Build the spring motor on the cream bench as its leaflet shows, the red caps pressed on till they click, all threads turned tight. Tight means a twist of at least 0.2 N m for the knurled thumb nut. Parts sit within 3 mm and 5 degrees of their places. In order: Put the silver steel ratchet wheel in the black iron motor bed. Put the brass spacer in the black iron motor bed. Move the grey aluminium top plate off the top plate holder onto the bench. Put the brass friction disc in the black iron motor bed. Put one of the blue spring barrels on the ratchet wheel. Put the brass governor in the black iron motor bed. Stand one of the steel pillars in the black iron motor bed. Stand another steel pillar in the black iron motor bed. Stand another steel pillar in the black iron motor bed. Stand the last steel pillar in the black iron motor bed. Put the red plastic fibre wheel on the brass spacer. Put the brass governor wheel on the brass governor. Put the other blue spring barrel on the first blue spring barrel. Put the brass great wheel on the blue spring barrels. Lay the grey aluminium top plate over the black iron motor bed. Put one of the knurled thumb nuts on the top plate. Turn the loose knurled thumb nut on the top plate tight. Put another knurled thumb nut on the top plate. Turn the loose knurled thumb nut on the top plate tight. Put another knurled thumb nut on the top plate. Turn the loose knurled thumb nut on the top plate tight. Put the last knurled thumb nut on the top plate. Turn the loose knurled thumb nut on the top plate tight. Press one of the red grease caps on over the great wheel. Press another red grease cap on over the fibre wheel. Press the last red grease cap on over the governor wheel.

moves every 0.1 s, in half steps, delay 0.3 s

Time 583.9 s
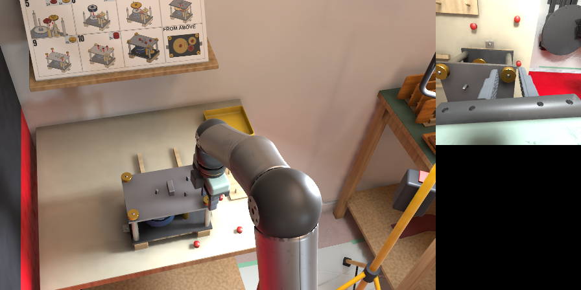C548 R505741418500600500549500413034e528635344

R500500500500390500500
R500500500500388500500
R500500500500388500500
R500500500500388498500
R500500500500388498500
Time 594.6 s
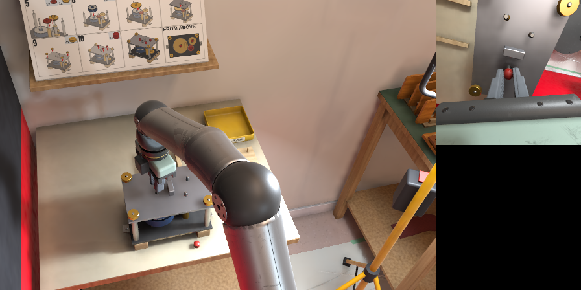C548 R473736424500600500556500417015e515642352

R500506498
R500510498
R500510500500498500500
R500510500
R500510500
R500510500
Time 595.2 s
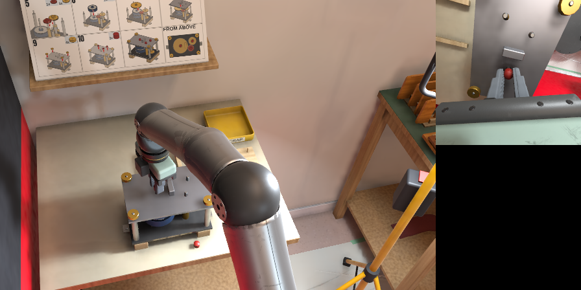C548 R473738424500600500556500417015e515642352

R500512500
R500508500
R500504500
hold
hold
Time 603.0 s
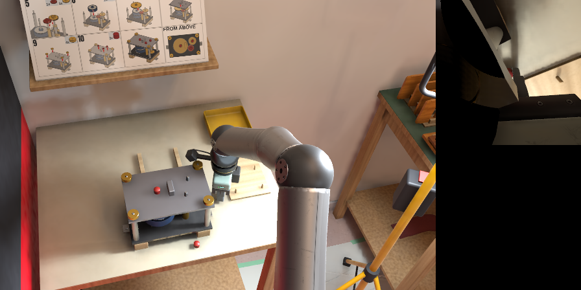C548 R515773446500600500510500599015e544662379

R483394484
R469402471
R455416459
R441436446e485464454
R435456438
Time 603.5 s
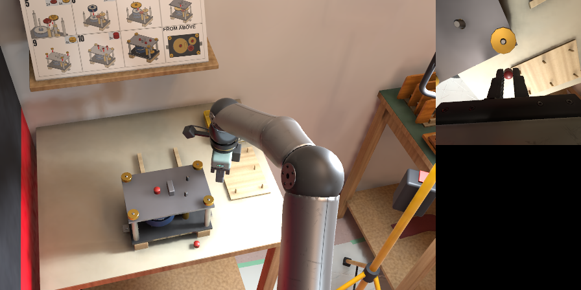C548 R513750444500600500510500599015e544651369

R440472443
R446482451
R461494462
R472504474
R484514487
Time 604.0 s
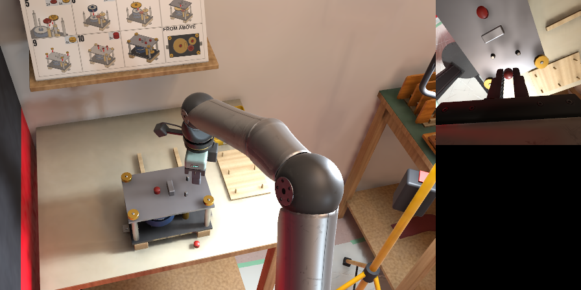C548 R496733428500600500510500599015e539641356

R494518497
R502514500
hold
hold
hold
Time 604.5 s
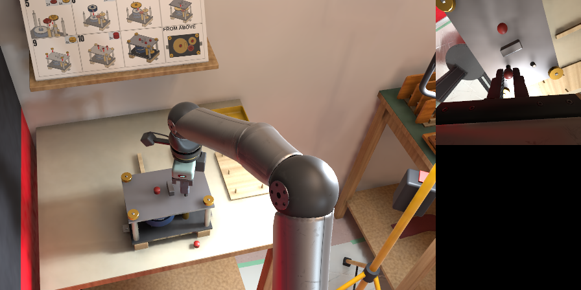C548 R491736423500600500510500599015e536640354

R500502500
R500506500
R500508500
R500508500
R500510500
R500510500
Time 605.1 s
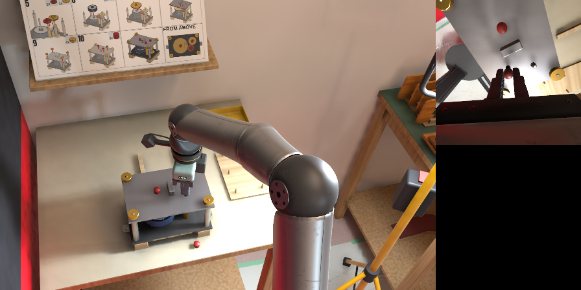C548 R491737423500600500510500599015e536640354

R500510500
R500510500
R500508500
hold
hold
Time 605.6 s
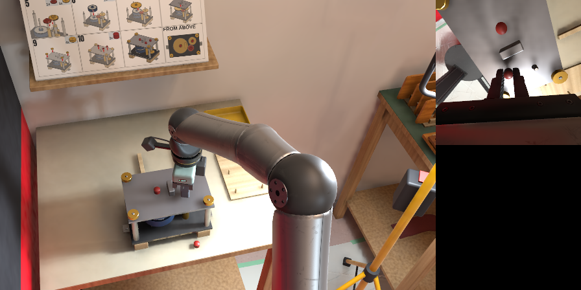C548 R491740423500600500510500599015e536641355

hold
R500504500
R500506500
R500508500
hold
R500510500
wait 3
R500504500
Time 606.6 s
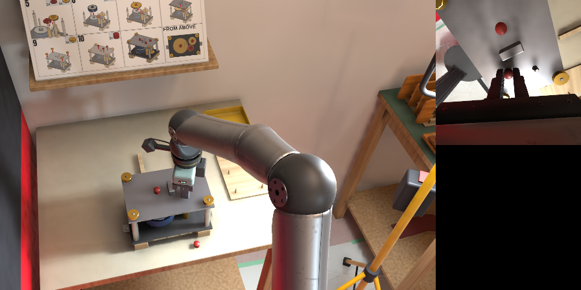C548 R491741423500600500510500599015e536641356

R500500500
R500496500
R500494500
hold
hold
R500500500
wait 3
R500500500500500500510
R500500500500500500506
hold
hold
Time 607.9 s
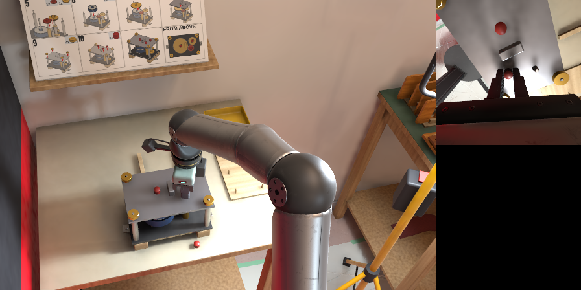C548 R491741423500600500510500599015e536641356

hold
hold
R500482498
R505464493499502504503
R518464471502510511500
R533476447503518517500
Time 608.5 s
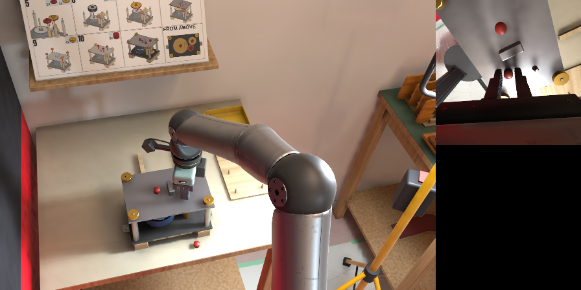C548 R491741423500600500510500599021e536641356

R539490434506522524500
R539510434507528528500
R531546445508532532500
R522578461512534533500
R514596480514534531500
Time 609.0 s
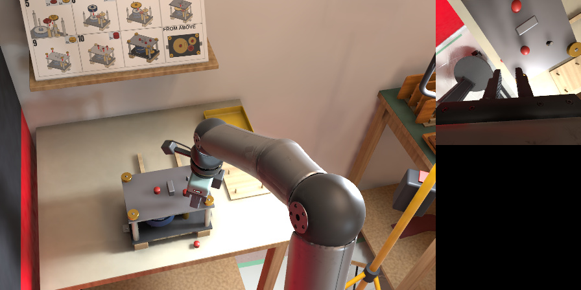C548 R499734411485599505525499597024e541633340

R506598491515532529500
R504584499512526521500
R502566502508518512500
R498546502505508507500
R498530500
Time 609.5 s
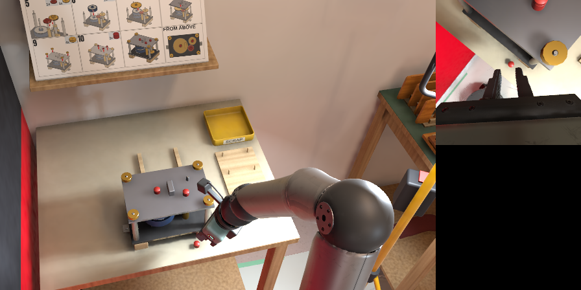C548 R503757404462589524554500584024e550633338

R500514500
R498504500
hold
hold
R495512505
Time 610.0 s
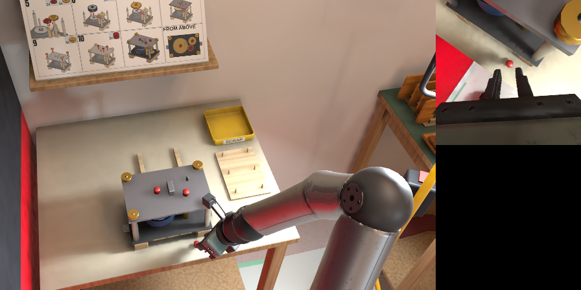C548 R503766404460587529558500581024e563641350

R489524512
R487532516
R486532511
R488526510
R493518507
R495510503
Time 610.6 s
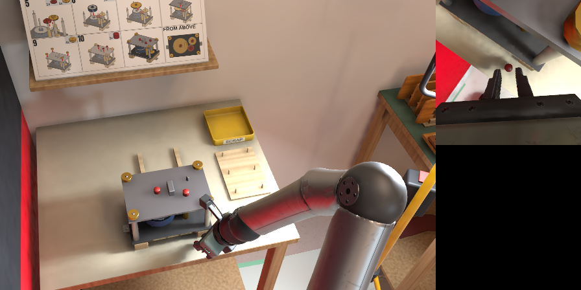C548 R501771406459587529558500581024e563645356

hold
hold
R502500500500500500476
hold
R500500500
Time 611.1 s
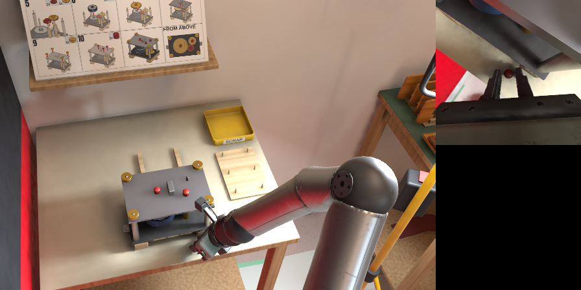C548 R499775408459587529558500581024e563649362

hold
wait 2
R505486495500502500500
R508468489498504498500
R509440487498504498500
R505416493498504498500
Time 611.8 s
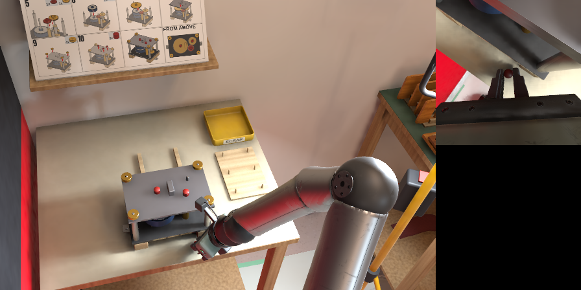C548 R499775408459587529558500581015e563649362

R500398498500504500500
R493390505
R491396515
R486412528500500502500
R480436559502498502500
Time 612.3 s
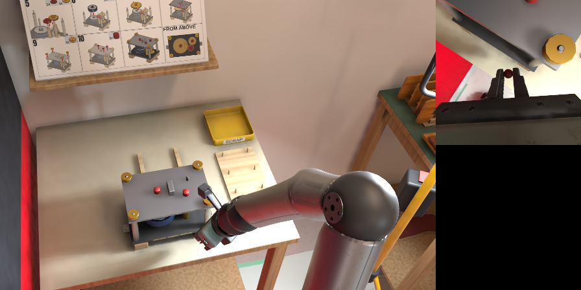C548 R501760406462587530561500579015e552634340

R475460585
R476480593500496502500
R477492585500496500500
R482498570502496500500
R486500552
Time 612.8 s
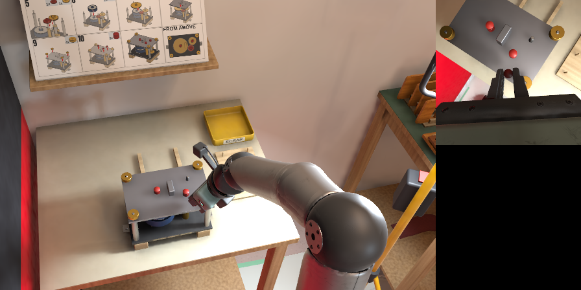C548 R496735418461587530561500579015e545630332

R492506529
R495512513
R499508504
hold
hold
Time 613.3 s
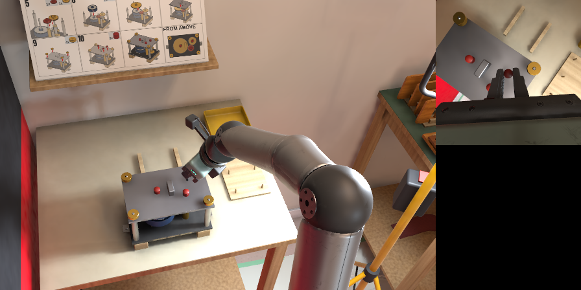C548 R492735435460587529559500581015e546636347

hold
hold
R500504498
R500508498
R500508500
R500508502
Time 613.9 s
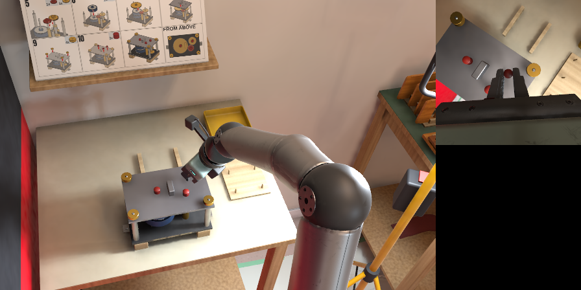C548 R491736435459587530559500581015e546636348

R500508500
R500508500
R500508500
R500508500
R500508500
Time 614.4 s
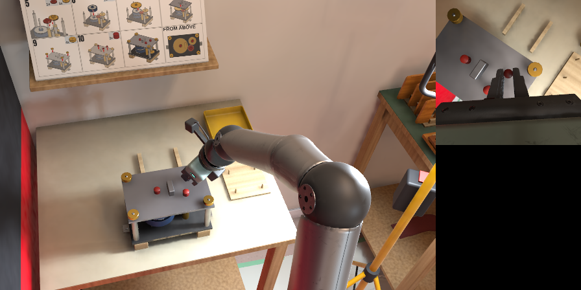C548 R491738435459587530559500581015e546637349

R500508500
hold
hold
R500506500
R500508500498498500500
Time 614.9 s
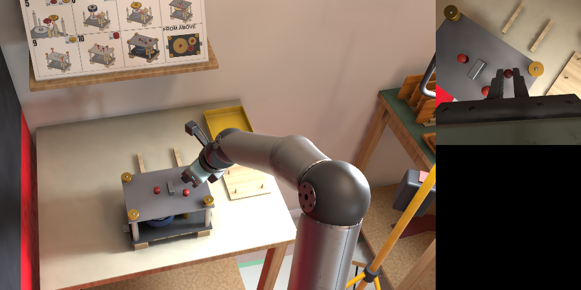C548 R492740435459586530559500581015e546638350

R500510500
hold
hold
R500506500
R500502500
R500498500
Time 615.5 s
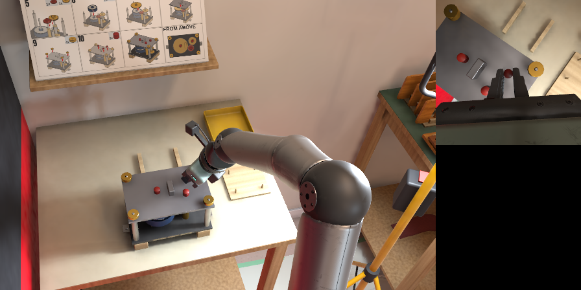C548 R492740435459586529558500581015e547638351

R500496500
hold
hold
R500500500
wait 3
R500498500500500500510
R500496500502500500506
hold
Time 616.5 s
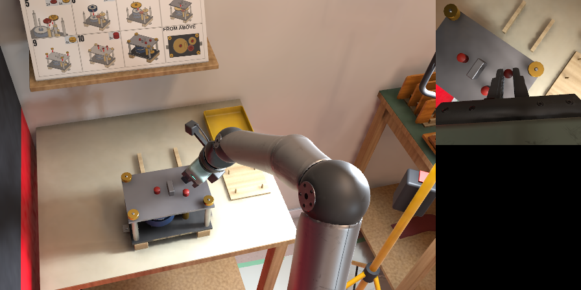C548 R492740435459587529558500581015e546638351

hold
hold
hold
hold
R500488500
